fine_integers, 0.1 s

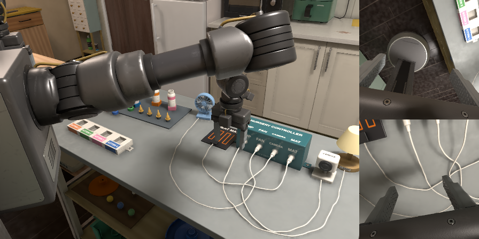R 185 -661 124, 0 -1 -100, -79 -61 0, 77. L 383 -55 365, 0 0 -100, 0 -100 0, 110. Base. Camera -495 -328 665, 83 -21 -52, -27 -96 -5
18482,-66088,12388,28135,-13827,112,7692,38299,-5456,36543,-31399,-8,18,11000,0,0,0

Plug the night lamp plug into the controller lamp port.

16605,-63549,13262,28186,-13863,50,7686,38308,-5455,36554,-31409,-6,7,11000,7,0,-2
